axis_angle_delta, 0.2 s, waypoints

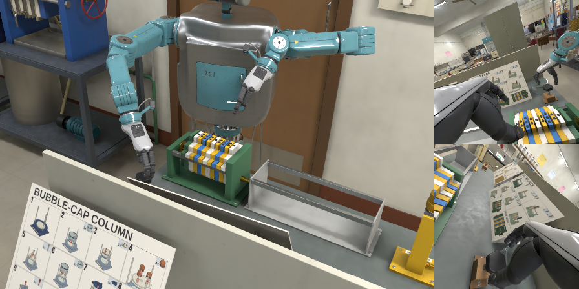R 698 -84 141, 0 0 -100, 75 67 0, 70, tips 15 4 125, 21 89 126, 4 89 125. L 505 154 289, 17 -37 -91, -98 -4 -17, 42, tips 15 -8 124, 15 -85 126, 6 -43 74. Base. Camera 1773 429 961, -82 -22 -53, -27 96 2

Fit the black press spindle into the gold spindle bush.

right position: 0.0 0.0 0.0; gripper: 7.1; thumb: 0.0 0.0 0.0; middle: 0.0 0.0 0.0
left position: 0.0 0.0 0.0; gripper: 4.2; thumb: 0.0 0.0 0.0; index: 0.0 0.0 0.0; middle: 0.0 0.0 -0.1
base: 0.0 0.1 0.0
